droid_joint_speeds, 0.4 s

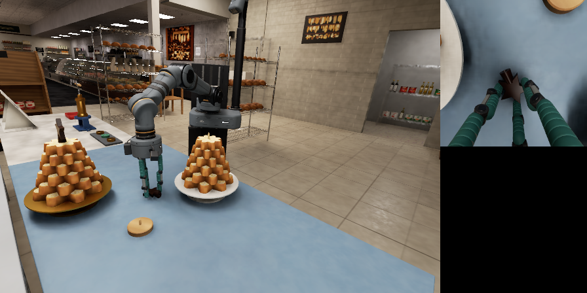R joints -8 31 62 61 -14 67 61, 668 -157 816, 3 5 -100, 97 -26 1, 43. Torso joints 728. Camera 1381 80 1249, -94 0 -33, -2 100 6

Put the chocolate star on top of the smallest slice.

[0.00, 0.00, -0.09, 0.03, -0.02, 0.07, -0.02, 0.71, 0.000]
